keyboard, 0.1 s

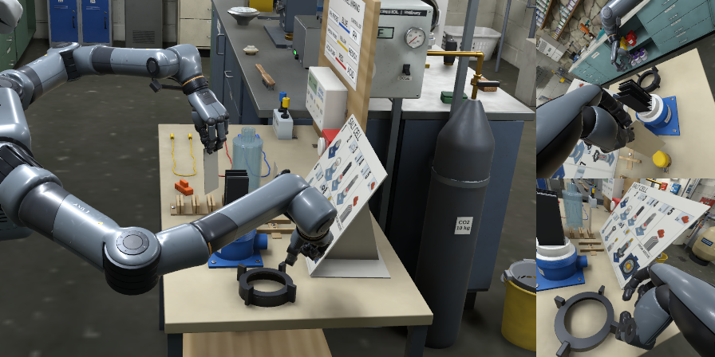R 107 782 1398, -31 93 20, 55 0 83, 7, tips 17 30 107, 25 62 109, 6 44 75, -13 40 67. L -101 658 1707, 11 99 6, -67 3 74, 0, tips 17 -40 123, 24 -54 124, 6 -51 125, -14 -42 56. Camera 1744, 2 39 92, 100 -6 0

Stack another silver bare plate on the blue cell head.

R> x1 L> a6 r4 s15 e6
